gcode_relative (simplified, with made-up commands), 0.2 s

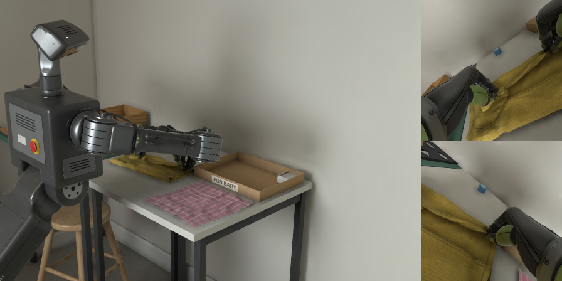R 537 -9 27, 24 13 -96, 95 18 26, 0, tips 14 40 125, 19 53 126, 4 52 126, -12 47 122, -28 49 109. L 478 174 37, 28 -5 -96, -96 -8 -28, 0, tips 14 -39 125, 21 -52 126, 4 -51 126, -13 -47 122, -27 -49 110. Base. Camera -737 -1421 753, 67 67 -31, 71 -71 2

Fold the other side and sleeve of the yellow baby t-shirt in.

T1 G91 G1 X2.0 Y0.9 Z-1.0 A-0.8 B3.4 C0.0 S0.2
T2 G91 G1 X4.1 Y0.6 Z-2.7 A-0.3 B3.9 C0.0 S0.0
